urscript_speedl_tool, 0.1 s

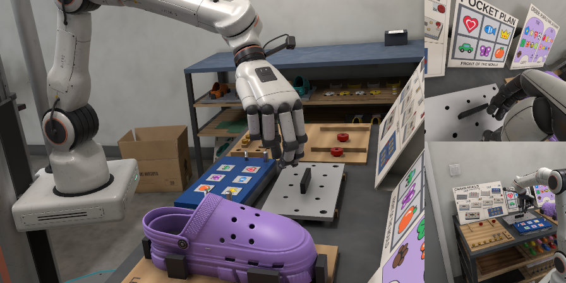R 105 334 877, -1 100 1, 31 1 -95, 30, tips 21 41 177, 34 92 178, 9 92 178, -14 57 94, -30 56 85. Base. Camera 1224, -4 31 95, 99 11 0

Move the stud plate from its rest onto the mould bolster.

speedl(in_tool([0.040, 0.034, -0.001, 0.01, 0.02, -1.05]), a=5)
rq_move(199)
set_thumb([0.000, 0.000, 0.000])
set_index([0.000, 0.000, 0.000])
set_middle([0.000, 0.000, 0.000])
set_ring([0.000, 0.000, 0.000])
set_little([0.000, 0.000, 0.000])
set_base([0.000, 0.000, 0.00])
